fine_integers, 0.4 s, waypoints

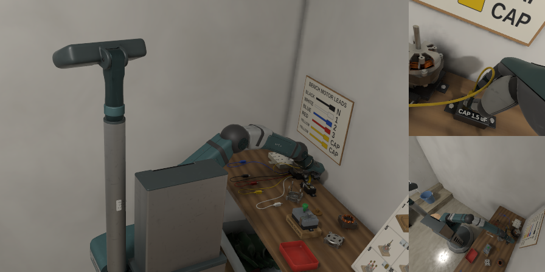R 184 -764 49, 35 -16 -92, -33 -94 3, 0, tips 18 37 124, 17 58 125, 7 45 63. Base. Camera -1005 476 943, 79 -46 -40, -48 -88 7
18444,-76369,4871,29475,-4878,5807,0,1767,3705,12352,1693,5817,12502,667,4483,6258,0,0,0

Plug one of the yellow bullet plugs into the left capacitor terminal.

18429,-76450,4521,30478,-1811,3179,32,1643,5086,11861,1840,4358,11950,661,4467,6322,-4,0,-3
